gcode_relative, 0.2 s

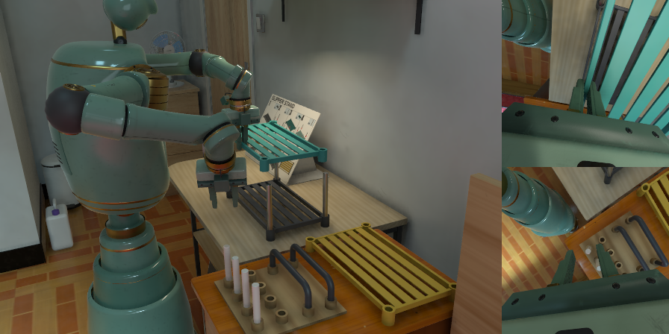R 161 -460 239, 16 33 -93, 90 -43 0, 38. L 374 -119 248, -1 0 -100, 100 -8 -1, 8. Base. Camera -236 -1413 714, 41 84 -35, 89 -46 -5

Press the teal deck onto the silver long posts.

T2 G91 G1 X0.0 Y-4.6 Z-14.4 A0.0 B0.0 C0.0 S0.0
